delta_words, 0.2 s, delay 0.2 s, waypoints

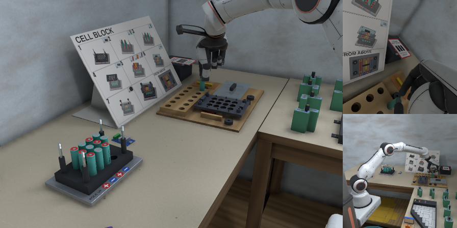R 118 401 1111, 0 100 0, 1 0 100, 6, tips 24 47 155, 25 87 157, 9 61 105, -14 57 94, -31 56 85. Base. Camera 469, 0 44 90, 100 0 0

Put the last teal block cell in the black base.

R right 0 close 4t500503500i501495500m500501499r500500499l500500500 B499500500
